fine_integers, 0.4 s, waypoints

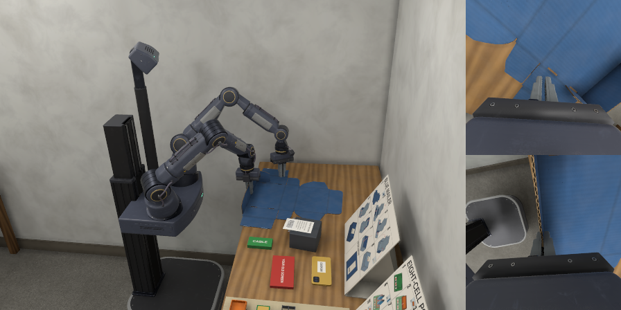R 411 104 30, 7 0 -100, 99 -8 7, 3. L 555 251 49, 1 -11 -99, -85 -53 5, 6. Base. Camera 711 -1630 1127, -19 87 -45, 98 18 -6
41092,10369,3013,22753,21000,791,264,55501,25065,4865,26659,-14794,994,593,0,0,0

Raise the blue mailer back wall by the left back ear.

41060,10291,1579,22813,21027,582,0,59234,30759,3693,30989,-4809,211,0,12,0,-2
